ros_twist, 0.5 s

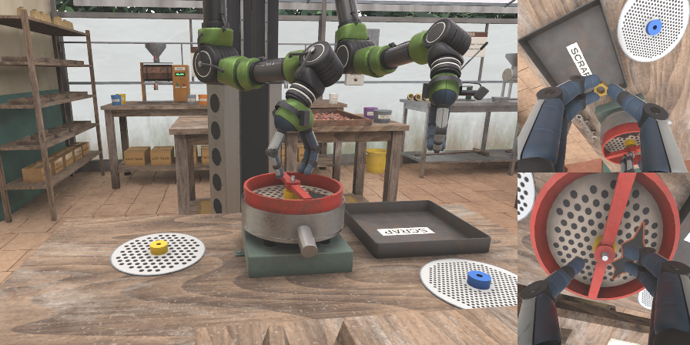R 403 -231 980, 0 0 -100, 10 100 0, 50, tips 0 -34 146, 12 33 147, -12 33 147. L 579 39 1032, -1 0 -100, 55 -84 0, 7, tips 0 12 145, 12 -13 146, -12 -12 146. Base. Camera 1016 -774 1189, -78 57 -26, 59 81 0

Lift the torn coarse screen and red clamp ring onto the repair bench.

right_twist: {linear: {x: 0.000, y: -0.001, z: -0.080}, angular: {x: 0.00, y: 0.00, z: 0.00}}
right_gripper: {position: 0.046}
right_thumb: {thumb_x: 0.000, thumb_y: 0.003, thumb_z: 0.000}
right_index: {index_x: 0.000, index_y: -0.001, index_z: 0.000}
right_middle: {middle_x: 0.000, middle_y: -0.001, middle_z: 0.000}
left_twist: {linear: {x: 0.000, y: 0.000, z: 0.000}, angular: {x: 0.00, y: 0.00, z: 0.00}}
left_gripper: {position: 0.000}
left_thumb: {thumb_x: 0.000, thumb_y: 0.000, thumb_z: 0.000}
left_index: {index_x: 0.000, index_y: 0.000, index_z: 0.000}
left_middle: {middle_x: 0.000, middle_y: 0.000, middle_z: 0.000}
cmd_vel: {linear: {x: 0.000, y: 0.000}, angular: {z: 0.000}}
